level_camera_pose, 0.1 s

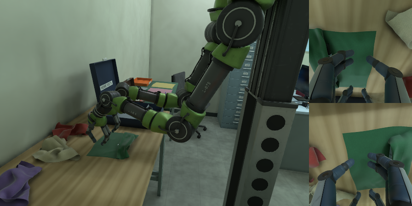R -229 482 981, -1 100 -5, 98 0 -17, 30, tips 0 -23 144, 12 25 146, -12 23 146. L -252 482 842, 1 100 4, -98 0 17, 28, tips 0 22 144, 12 -23 146, -12 -23 146. Base. Camera 1356, 1 31 95, 100 -5 0
R443621495499600495598500483030t500500500i500500500m500500500 L437620461501600504402500517028t500500500i500500500m500500500 B500500500

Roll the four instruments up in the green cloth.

R440623496499600496598500483027t500504499i500496499m500496499 L435623461501600504402500518028t500504501i500498501m500499501
